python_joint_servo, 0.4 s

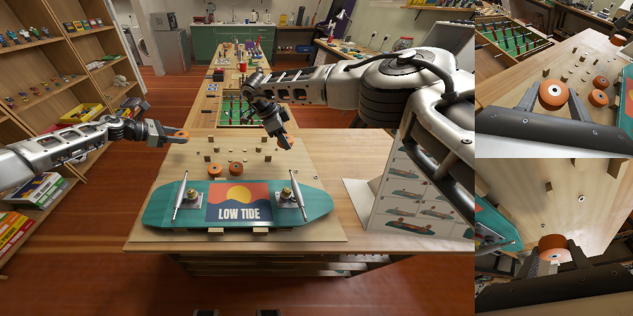R joints 98 4 -119 54 -88 100 -38, 546 -167 132, -6 -57 -82, 99 -11 0, 53. L joints 67 49 -80 67 -39 43 -78, 608 212 105, 44 -76 -47, -87 -50 0, 53. Torso joints 457. Base. Head 0 45. Camera 122 0 472, 71 0 -71, 0 -100 0
right.servo_j([1.707, 0.078, -2.072, 0.945, -1.540, 1.746, -0.672])
right.gripper.move(0.053)
left.servo_j([1.168, 0.862, -1.395, 1.166, -0.673, 0.743, -1.363])
left.gripper.move(0.053)
torso.move(0.457)
base.move(0.000, 0.000, 0.000)
head.move(-0.002, 0.786)

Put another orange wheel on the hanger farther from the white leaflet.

right.servo_j([1.711, 0.082, -2.071, 0.956, -1.540, 1.746, -0.665])
right.gripper.move(0.043)
left.servo_j([1.167, 0.867, -1.395, 1.175, -0.674, 0.739, -1.362])
left.gripper.move(0.043)
base.move(-0.042, 0.000, 0.000)
head.move(-0.004, 0.784)
